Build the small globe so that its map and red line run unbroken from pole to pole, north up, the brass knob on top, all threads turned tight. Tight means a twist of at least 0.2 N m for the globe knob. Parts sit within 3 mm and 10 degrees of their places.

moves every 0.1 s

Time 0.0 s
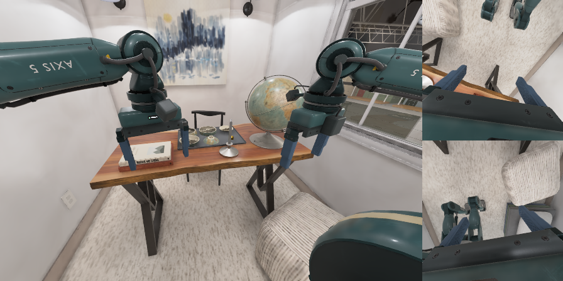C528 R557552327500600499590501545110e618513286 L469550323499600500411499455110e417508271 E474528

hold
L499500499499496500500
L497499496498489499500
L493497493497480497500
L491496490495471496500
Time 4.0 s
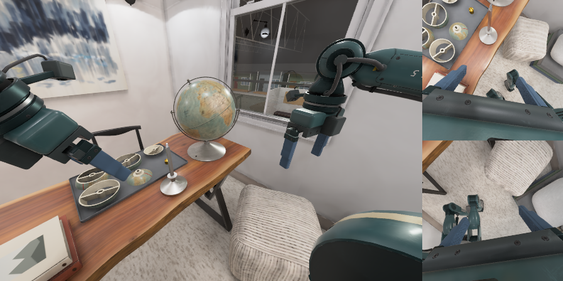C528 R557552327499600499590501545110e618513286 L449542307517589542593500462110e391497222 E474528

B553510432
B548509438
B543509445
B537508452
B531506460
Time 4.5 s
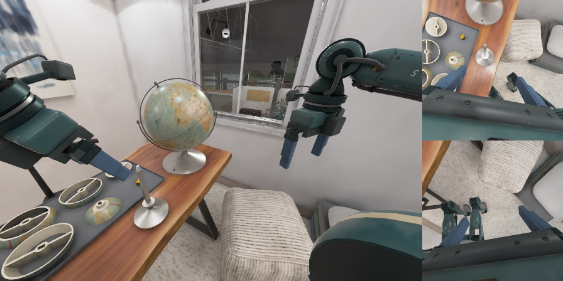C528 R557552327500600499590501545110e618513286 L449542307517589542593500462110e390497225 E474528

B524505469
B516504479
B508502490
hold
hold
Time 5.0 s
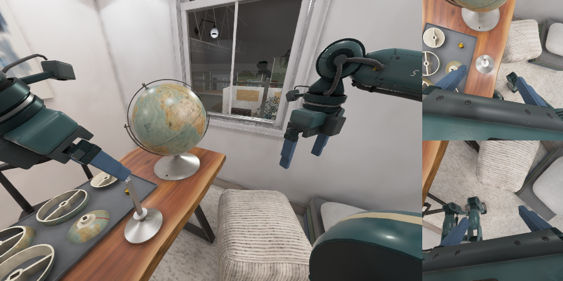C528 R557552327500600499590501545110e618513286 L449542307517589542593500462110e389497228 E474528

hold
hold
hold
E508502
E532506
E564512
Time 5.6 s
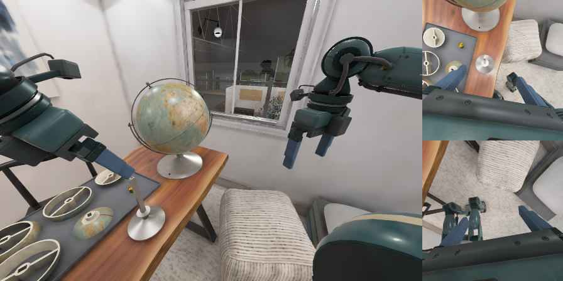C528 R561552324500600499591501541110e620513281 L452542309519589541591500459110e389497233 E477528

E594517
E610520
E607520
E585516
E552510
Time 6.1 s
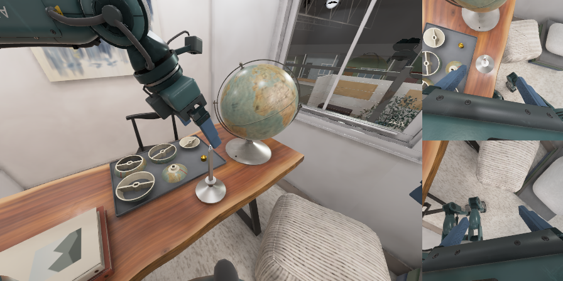C534 R600550283499600500599501489110e629511216 L498540324537589526558500418110e405495290 E507534

hold
hold
hold
hold
hold
hold
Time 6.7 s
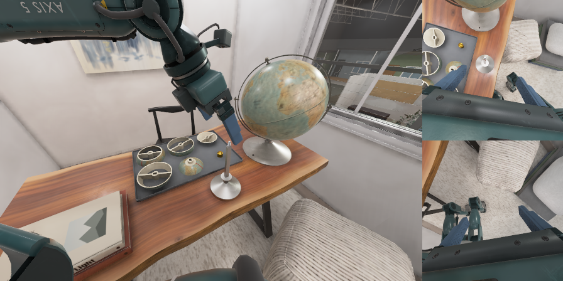C535 R604549274499600500598501481110e627511205 L506539324539589523551500414110e411495298 E512535

L499501510500500500460
L497502522500499500460
L496507534500497500460
L495513542500497500460
L495522546500496500460
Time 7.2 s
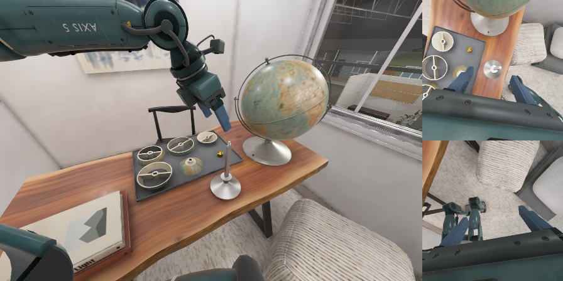C535 R604549274499600500598501481110e627511205 L503544341538589524554500416076e411499302 E512535

L495529546500495500460e506513513
L495532544500495500462e507513513
L495532543501494500500e508515514
L495532544501494499500e509516514
L495533544500494499500
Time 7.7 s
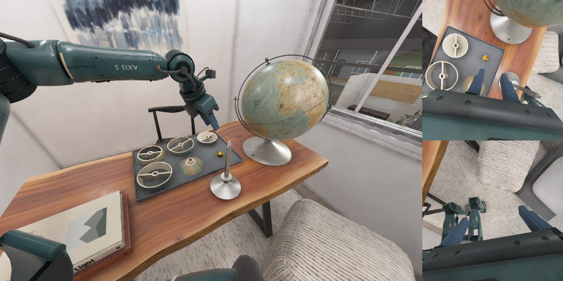C535 R604549274499600500598501481110e627511205 L500562365536589528562500422034e416507310 E512535

L495533544500494500500
L495532543501494500500
L495532544501494500500
L494533544500494500500
L495533544500494500500
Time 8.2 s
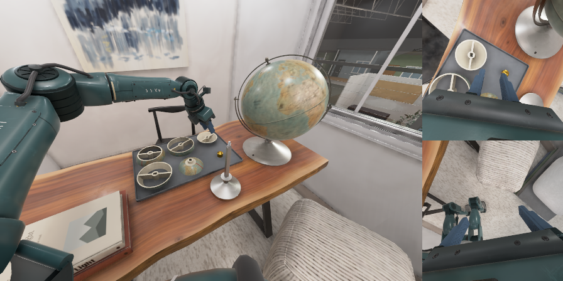C535 R604549274499600500598501481110e627511205 L496581389532590531571500429034e425519319 E512535

L495532544501495500500
L496530541501496499500
L497528538501497499500
L498521529501498500500
L499514519
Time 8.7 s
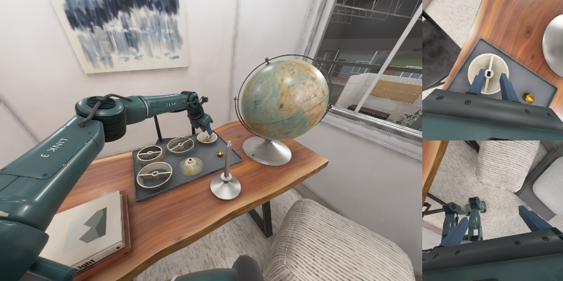C535 R604549274499600500598501481110e627511205 L493595408530589534574500433034e440535325 E512535

L499506510
hold
L501499500
hold
hold
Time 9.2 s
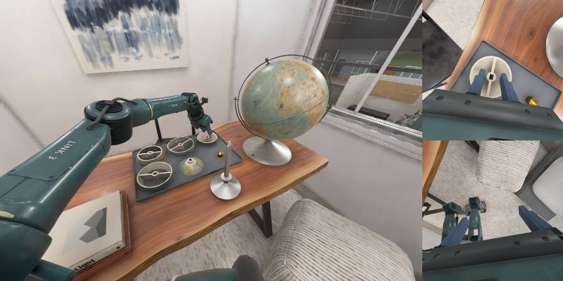C535 R604549274499600500598501481110e627511205 L493596410530589534574500433034e443537325 E512535

L500508498
L499517497
L499520498499500500500
L500517499
L501509500
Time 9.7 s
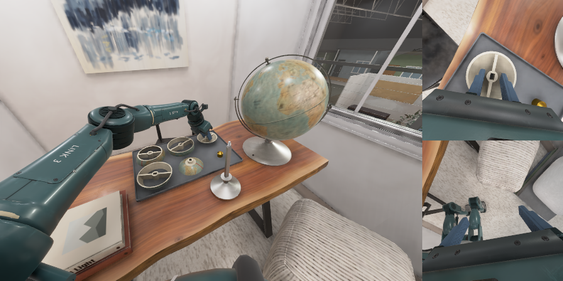C535 R604549274499600500598501481110e627511205 L493604409530589533574500433034e442541325 E512535

L500503500
hold
hold
L499500500500500500466
hold
hold
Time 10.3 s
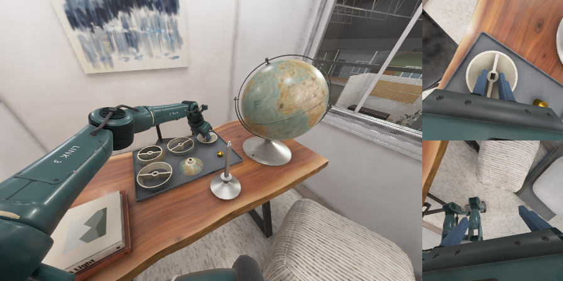C535 R604549274499600500598501481110e627511205 L493605409530589533574500433023e442541325 E512535

hold
L501498500
L501490500
L500479500
L500467498500501500500
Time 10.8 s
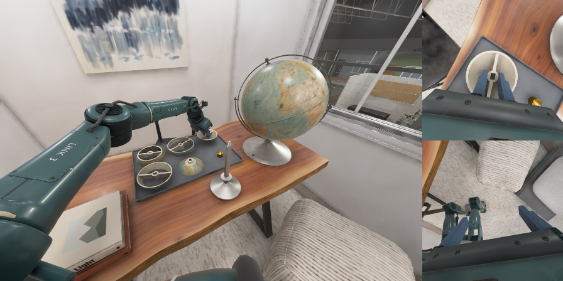C535 R604549274499600500598501481110e627511205 L493598409530589533574500433023e442539325 E512535

L501458495500502500500
L503453488500504500500e489470496
L504452482500505500500
L505451479500505500500
L505451478500506500500
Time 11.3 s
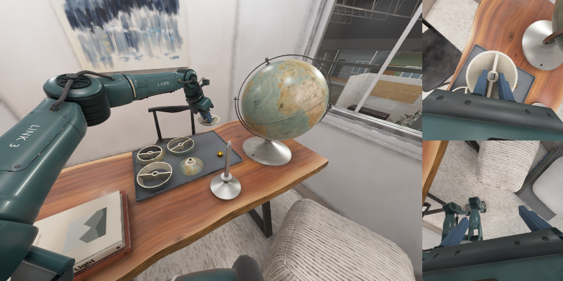C535 R604549274499600500598501481110e627511205 L495572401533589532569500428023e435524322 E512535

L505451478500507500500
L506451478500507500500
L506451477499507500500
L507453475499507500500
L508460468500506500500
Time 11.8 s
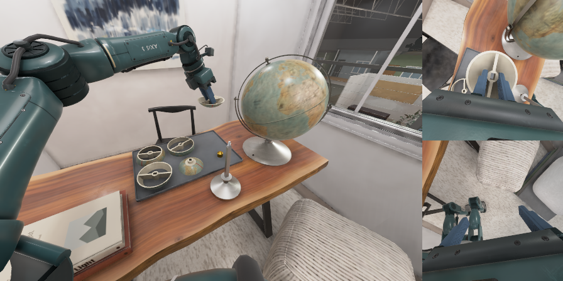C535 R604549274499600500598501481110e627511205 L499545388537589527559500419023e431511318 E512535

L510469460500506500500e486478486
L512482453500506500500
L513493450500506500500
L512499451499505500500
L511501455499504500500
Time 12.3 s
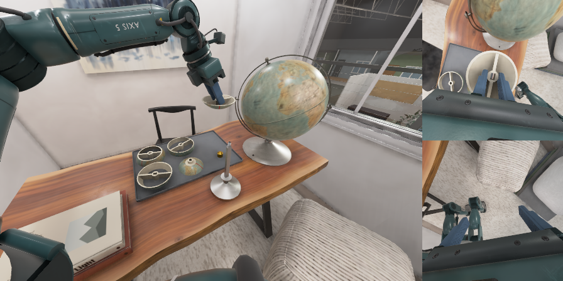C535 R604550274499600500598501481110e627511205 L506539362539589523550500414023e423503311 E512535

L509502466
L505501478499502500500
L502501489
hold
hold
hold
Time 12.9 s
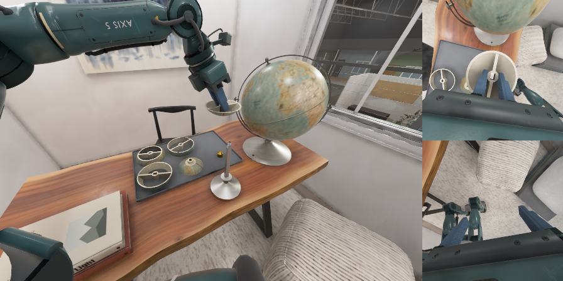C535 R604550274499600500598501481110e627511205 L508539353540589521548500412023e420501309 E512535

hold
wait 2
L502503493
L504506486
L506509479e497494494
L508513473e497494494
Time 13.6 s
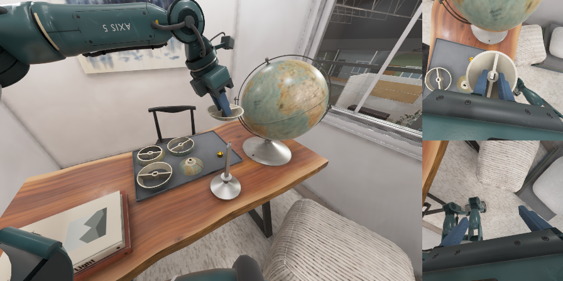C535 R604549274499600500598501481110e627511205 L510542348540589522548500412023e419500307 E512535

L508517471
L507519474500500500500
L504519483
L502519492500500500500
L501517498
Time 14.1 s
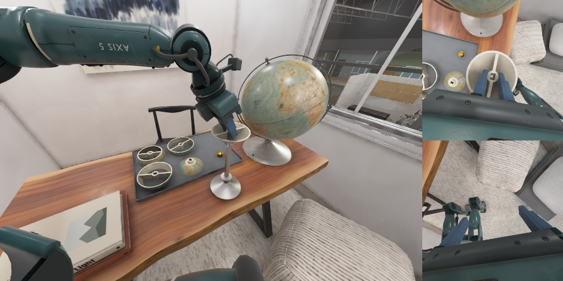C535 R604549274499600500598501481110e627511205 L513552337540589522548500412023e419500307 E512535

L500513500
L500510500
L500508500
L500507500
L500506500
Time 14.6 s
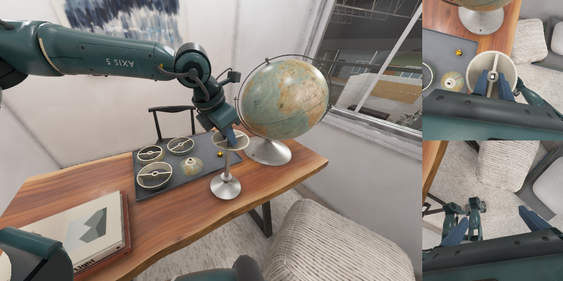C535 R604549274499600500598501481110e627511205 L514558337540589522548500412023e419502308 E512535

L500504500
hold
hold
hold
L501508501
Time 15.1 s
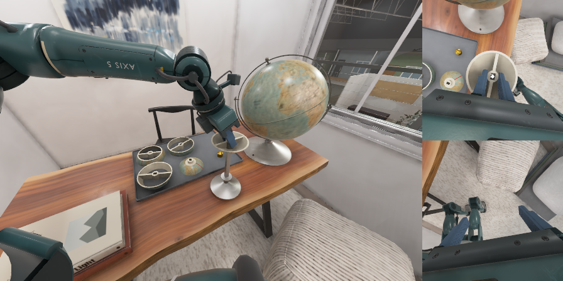C535 R604549274499600500598501481110e627511205 L513559337539589522548500412023e419502309 E512535

L501517501
L501525501e502504504
L501530501
L501533501
L501534501
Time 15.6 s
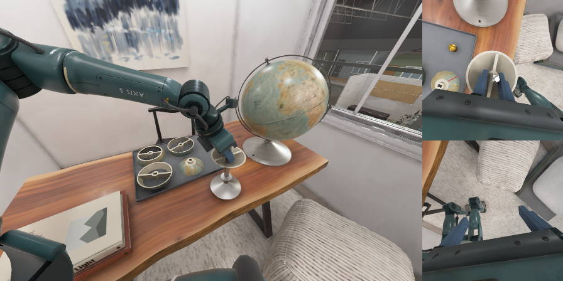C535 R604550274499600500598501481110e627511205 L513574336539589522548500412023e420506311 E512535

L502533501
L502532501
L502527501
L502521501
L502515501e505503503
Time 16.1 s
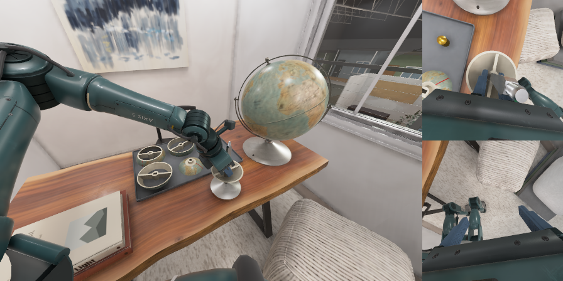C535 R604549274499600500598501481110e627511205 L513589336539589522548500412023e423512315 E512535

L502510501
hold
hold
hold
L502502502500500500511
hold
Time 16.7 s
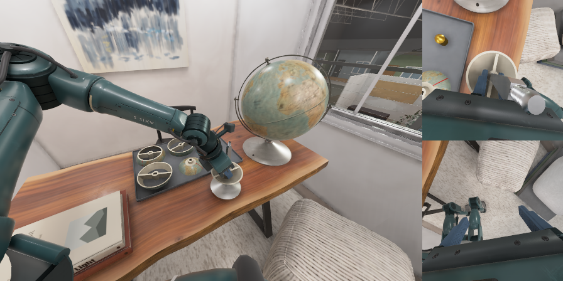C535 R604549274499600500598501481110e627511205 L514591337540589522548500412027e423512316 E512535

hold
hold
L497497499
L491492496
L483484492
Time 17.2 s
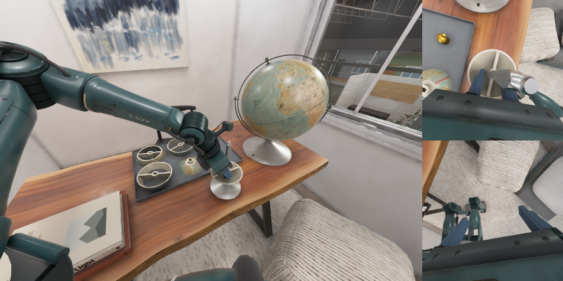C535 R604549274499600500598501481110e627511205 L511588335540589522548500412034e422511315 E512535

L476477489
L469477493500493500500
L463482501500482500500e470490478
L462491508500472501500e479490481
L466499512499464501500e491492489
